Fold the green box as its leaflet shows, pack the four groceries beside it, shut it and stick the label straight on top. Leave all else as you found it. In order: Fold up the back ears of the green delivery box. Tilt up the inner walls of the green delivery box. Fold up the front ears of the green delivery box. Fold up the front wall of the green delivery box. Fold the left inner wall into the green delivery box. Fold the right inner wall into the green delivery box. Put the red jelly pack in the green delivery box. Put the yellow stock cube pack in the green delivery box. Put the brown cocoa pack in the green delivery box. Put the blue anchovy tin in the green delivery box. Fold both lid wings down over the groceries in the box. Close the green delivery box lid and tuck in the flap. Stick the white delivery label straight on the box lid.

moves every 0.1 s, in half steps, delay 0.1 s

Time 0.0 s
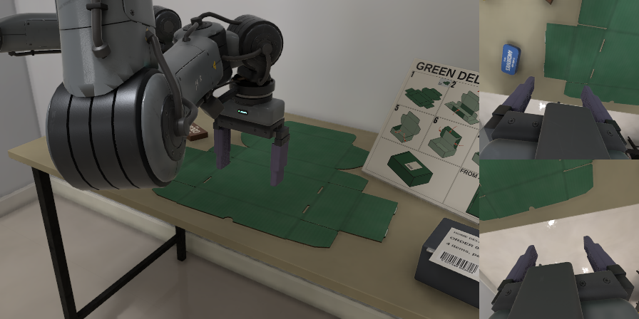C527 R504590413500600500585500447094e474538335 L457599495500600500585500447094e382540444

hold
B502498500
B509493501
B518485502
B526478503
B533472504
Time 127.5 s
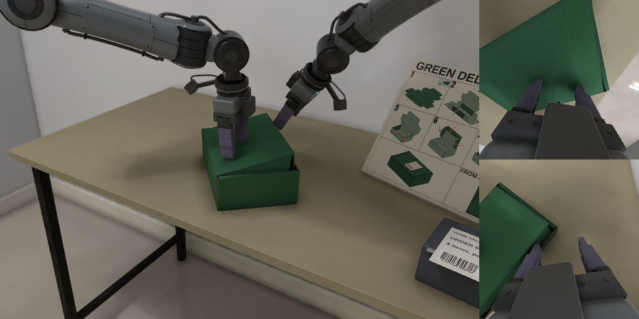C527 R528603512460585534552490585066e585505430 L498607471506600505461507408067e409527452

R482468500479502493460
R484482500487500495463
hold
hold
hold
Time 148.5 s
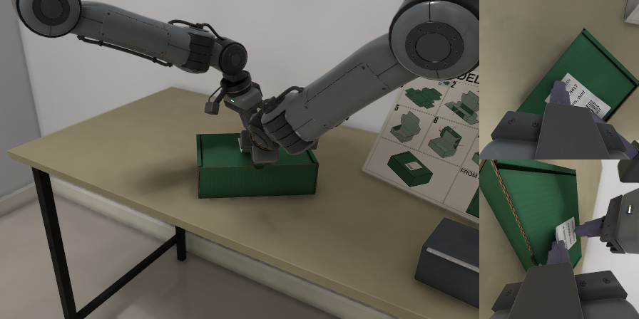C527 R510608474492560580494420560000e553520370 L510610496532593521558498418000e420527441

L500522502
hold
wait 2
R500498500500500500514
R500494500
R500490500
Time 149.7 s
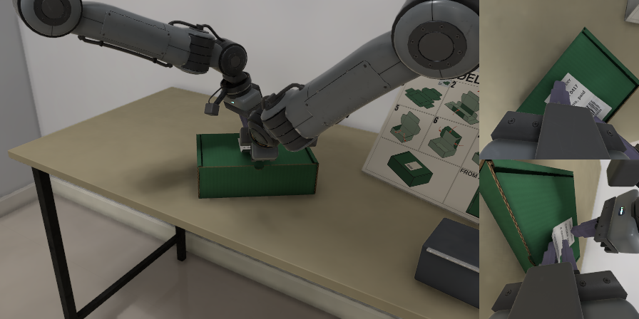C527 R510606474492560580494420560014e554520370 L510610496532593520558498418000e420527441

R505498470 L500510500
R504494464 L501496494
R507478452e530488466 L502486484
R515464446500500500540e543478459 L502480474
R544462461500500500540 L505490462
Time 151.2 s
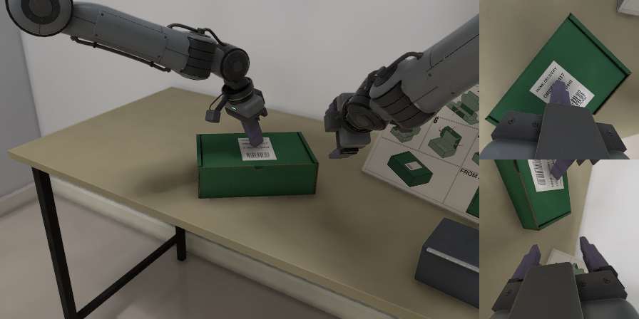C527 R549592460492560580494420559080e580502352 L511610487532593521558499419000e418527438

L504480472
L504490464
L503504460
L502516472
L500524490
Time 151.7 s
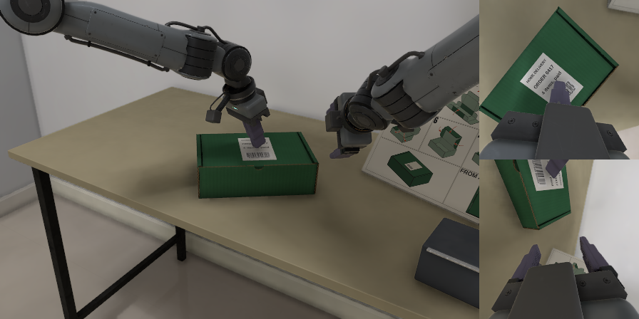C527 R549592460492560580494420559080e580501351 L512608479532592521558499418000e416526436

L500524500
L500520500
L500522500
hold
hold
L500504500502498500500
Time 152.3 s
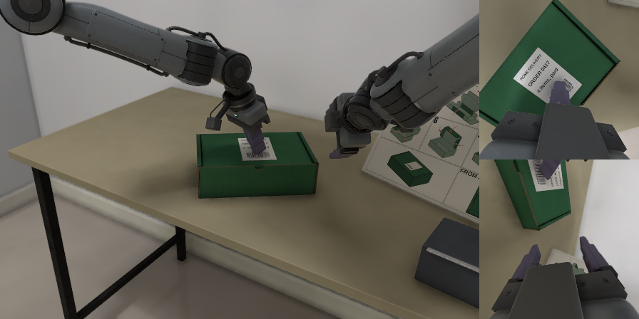C527 R549592460492560580494420559080e580502352 L512610477532592521558498418000e416526436

L498482500506496501500
L496452499512496501500
L485432494514496501540
L454432485512496501540
L421440476510496500540
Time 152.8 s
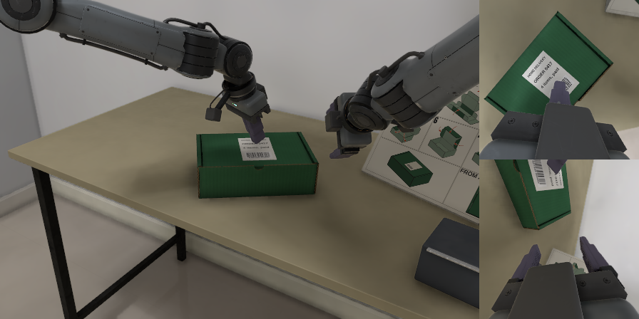C527 R549592460492560580494420559080e580502351 L511601477530591529560505420000e412525438

L398448470508496502540
L394456469506498501540
L406464472506498499540
L425472478506498501533
L460484489
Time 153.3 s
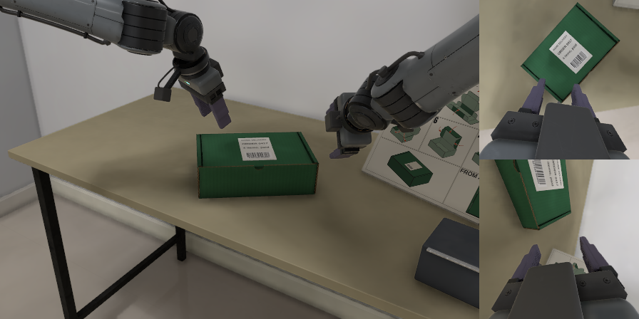C527 R549592460492560580494420559080e580501351 L486587469529589536562511423061e389514437

hold
L500500500
hold
hold
hold
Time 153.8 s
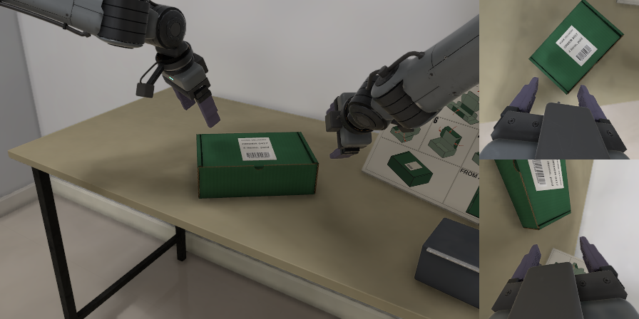C527 R549592460492560580494420559080e580501351 L480585468528588537563513423079e385511436

hold
hold
hold
hold
hold
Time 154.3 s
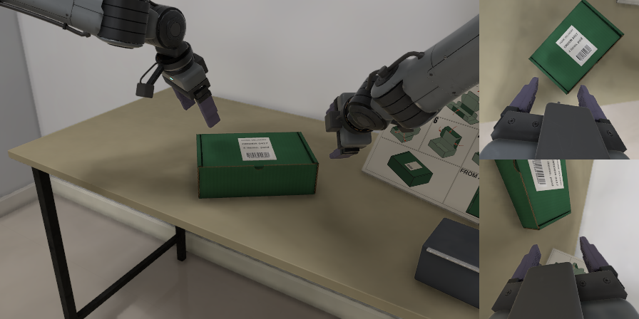C527 R549592460492560580494420559080e580502351 L480585468528588537563513423079e385511436

hold
hold
hold
hold
hold
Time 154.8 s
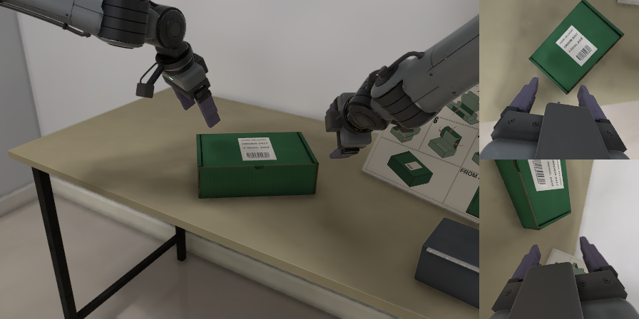C527 R549592460492560580494420559080e580502351 L480585468528588537563513423079e385511436

done
